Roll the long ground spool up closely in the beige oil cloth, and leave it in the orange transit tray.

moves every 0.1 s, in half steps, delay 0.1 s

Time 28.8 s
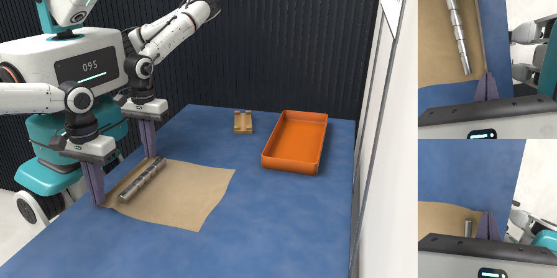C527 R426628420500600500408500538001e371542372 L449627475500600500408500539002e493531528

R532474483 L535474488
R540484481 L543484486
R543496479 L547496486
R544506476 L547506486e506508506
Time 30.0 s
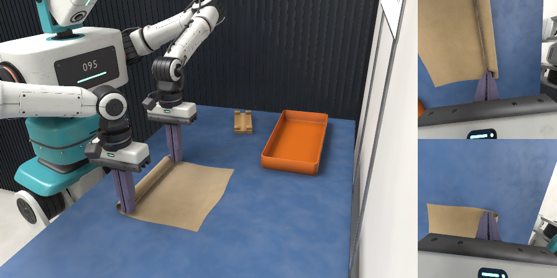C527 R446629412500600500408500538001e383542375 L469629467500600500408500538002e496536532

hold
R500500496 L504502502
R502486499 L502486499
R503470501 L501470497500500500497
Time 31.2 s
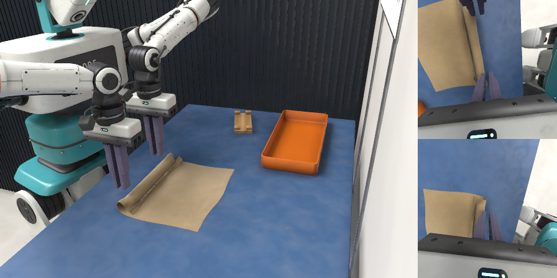C527 R440621424500600499408500538009e385536378 L456620462500600501408500539010e491530523

L498500501500500500500
hold
R502504499 L502502499
R505516497 L505516497
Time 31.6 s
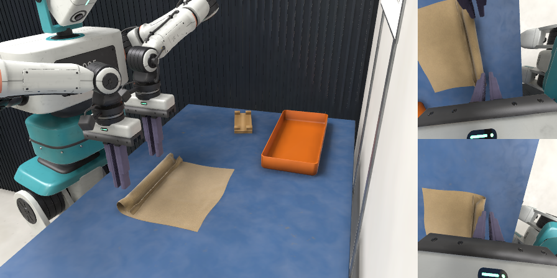C527 R440621425500600500408500538009e385536378 L456620462500600501408500539010e491530523

R513528495 L513530495
R539522484 L539522484
R565508473 L565508473
R573506470e540506516 L573506470e507516503
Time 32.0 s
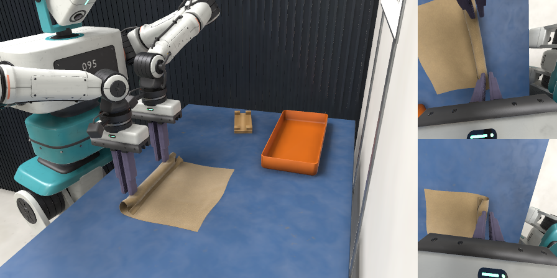C527 R446624422500600500408500538009e388538378 L462624459501600500408500539010e492533523

R565506473 L566504474
R538506482 L540496485
L506490499
L469488511
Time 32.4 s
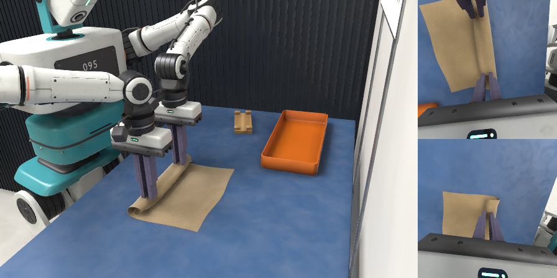C527 R458624417499600500408499538009e395540381 L473623455500600501408499539010e494535523

R499506498 L450492521
R499498498 L463506515
R492490502 L484518505
R469490514 L496514500
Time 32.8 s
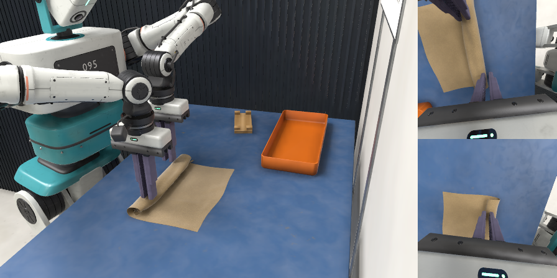C527 R457623417499600500408499538009e395539381 L465623458501600500408500539010e493533524

R448494522
R460506515
R490516503 L506506499e499498498
R531516489 L535506488e502504499
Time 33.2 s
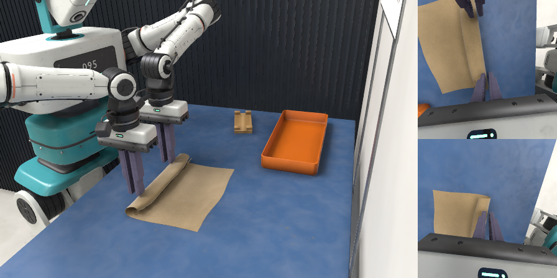C527 R449623421500600500408500538009e390538379 L464624458501600500408500539010e493534523

R563506474 L564506475e506516499
R573508470 L576506471e508524493
R565510473 L568504473e506520494
R540510481 L542498484e502508496
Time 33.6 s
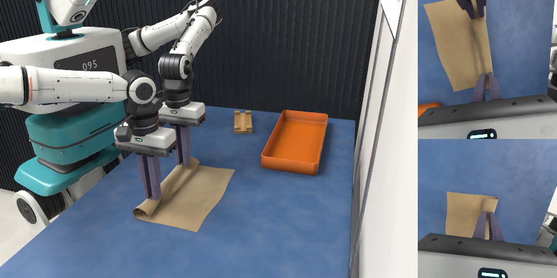C527 R462623416499600500408499538009e396540381 L477624453500600501408500539010e494536523

R514510492 L508492498
L472490512
R497506499 L450492521
R496498500 L461506516
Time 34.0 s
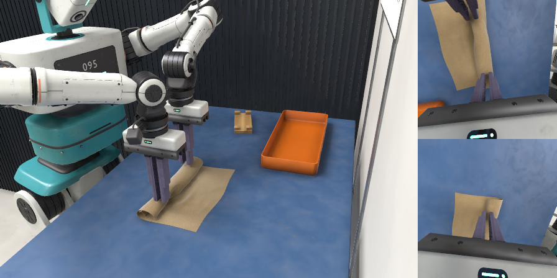C527 R465624414500600500408500538009e399541382 L476622454500600501408500539010e494536523

R489490502 L484518505
R469490511 L497514499
R450494521
R461506516 L498500501
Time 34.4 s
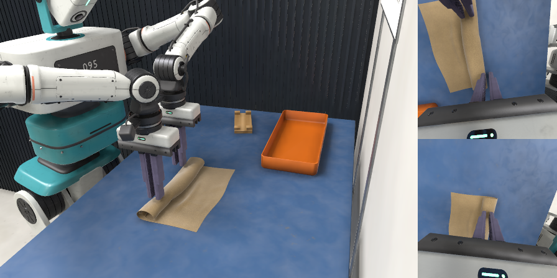C527 R460622416500600500408500538009e397540382 L472624455500600501408500539010e494536523

R490518503 L506500499
R530516487e522506510 L536502486e500504496
R562506475e540506520 L563502474e502512492
R572500473 L571500471e503518489
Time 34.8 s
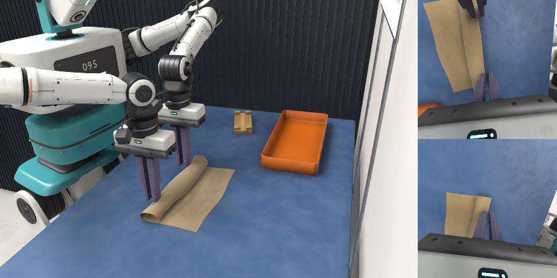C527 R461625415499600500408500539009e396540381 L477624453500600501408500539010e494536523

R566502474 L566500474e502516487
R539508484 L539496484
L506490499
R500508500 L468488512
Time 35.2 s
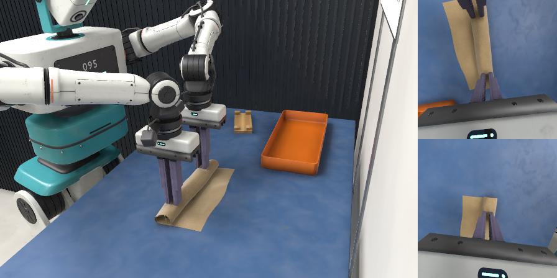C527 R473624411499600500408500539009e404542385 L488623448500600501408499538010e494539521

L450492521
R498500501 L463508515
R490492503 L484518505
R468490512 L497514502
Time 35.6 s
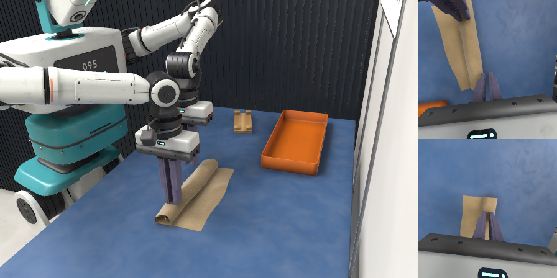C527 R472623411499600500408500538009e404542385 L480623452501600500408500539010e494537523

R448492522 L498504501
R461506516
R490518503 L505500497
R530516487 L536502486e498502492
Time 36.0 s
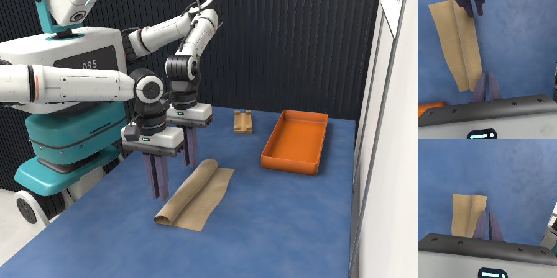C527 R465624414500600500408500538009e399541382 L480624452500600501408500539010e494538522

R562506475 L563502474
R571500471 L573500470
R565504473 L566502474
R539506484 L540506485
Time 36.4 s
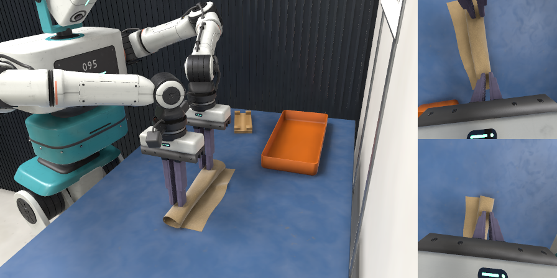C527 R477624409499600500408500539009e406543386 L493623446500600500408500538010e494540520

hold
hold
hold
R500506500
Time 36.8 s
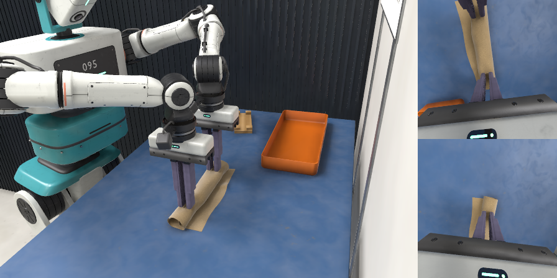C527 R480624408500600500408500539009e409545388 L496623445500600500408500539010e494542518

hold
L498498501
L493490504
L477488509
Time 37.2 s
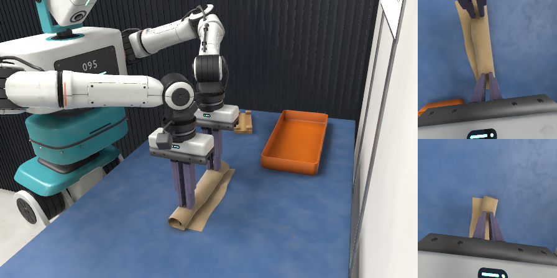C527 R480624408500600500408500539009e409545388 L496623445500600501408500539010e494542518

R498504501 L464494514e497480511
R497498502 L474508511e499490505
R493490504 L489518504
R477488509 L497514502
